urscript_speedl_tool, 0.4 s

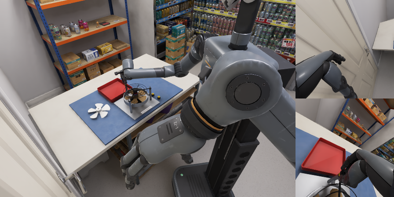R -217 780 1122, 0 100 0, -39 0 92, 16, tips 18 28 123, 25 59 125, 6 61 124, -13 40 61. L 6 331 188, 0 100 0, 99 0 13, 96, tips 17 13 122, 29 -106 123, 6 -107 125, -18 -107 121. Base. Camera 946, -3 65 76, 100 5 0

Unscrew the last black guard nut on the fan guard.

speedl(in_tool([0.006, -0.007, 0.001, 0.02, 0.00, -1.94]), a=5) # right
rq_move(252) # right
set_thumb([0.000, 0.003, 0.000]) # right
set_index([0.000, -0.003, 0.001]) # right
set_middle([0.000, -0.003, -0.003]) # right
set_ring([0.000, 0.003, -0.007]) # right
speedl(in_tool([0.000, 0.000, 0.000, 0.00, 0.00, 0.00]), a=5) # left
rq_move(0) # left
set_thumb([0.000, 0.000, 0.000]) # left
set_index([0.000, 0.000, 0.000]) # left
set_middle([0.000, 0.000, 0.000]) # left
set_ring([0.000, 0.000, 0.000]) # left
set_base([0.000, 0.000, 0.000])
